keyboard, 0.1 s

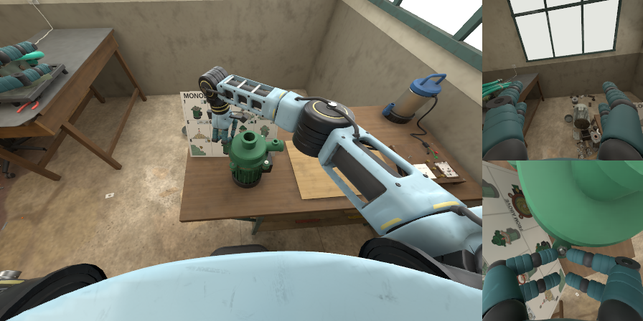R -52 483 406, 10 99 -8, -33 -5 -94, 9, tips 19 -13 110, 19 12 109, -19 11 108, -19 -10 108. L -455 147 320, -12 7 99, 98 14 11, 112, tips 19 66 131, 19 -66 131, -19 -66 131, -19 66 131. Base. Camera 674, 0 84 53, 100 0 0

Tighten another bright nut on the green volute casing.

R> x1
